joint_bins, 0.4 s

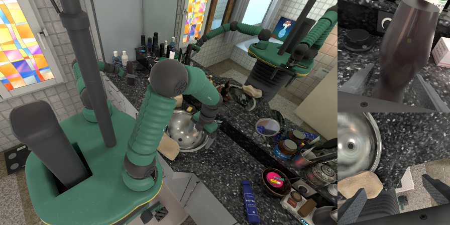R joints -5 12 -5 122 1 46 -1, 407 -191 1062, 0 0 -100, 0 -100 0, 110. L joints 86 87 46 59 22 32 -104, 518 697 905, 84 0 -54, 0 -100 0, 78. Torso joints 716. Base. Camera -69 -439 1743, 49 50 -72, 77 -63 9

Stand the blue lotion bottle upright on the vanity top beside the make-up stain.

128 128 128 128 128 128 128 255 129 127 128 130 128 128 128 188 128 128 128 128
